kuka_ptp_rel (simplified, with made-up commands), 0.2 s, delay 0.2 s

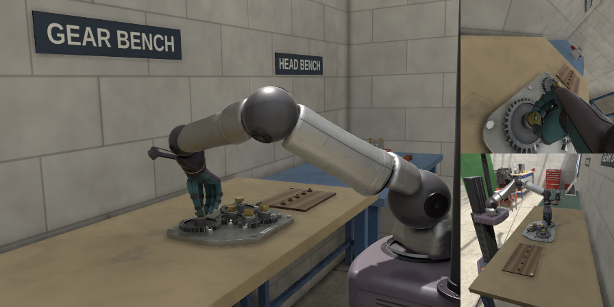R joints -50 59 -69 79 21 57 65, 632 13 913, 1 0 -100, 32 -95 0, 17, tips 6 31 123, 22 63 126, 4 63 125, -12 58 121, -28 60 109. Torso joints 598. Base. Camera -191 924 1241, 61 -78 -14, -79 -61 -3

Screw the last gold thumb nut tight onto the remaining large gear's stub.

PTP_REL {A1 -0.03, A2 -0.31, A3 0.32, A4 0.41, A5 0.02, A6 -1.05, A7 -0.74}
GRIP(0.7)
SET_thumb({thumb_x 1.6, thumb_y 0.3, thumb_z 0.0})
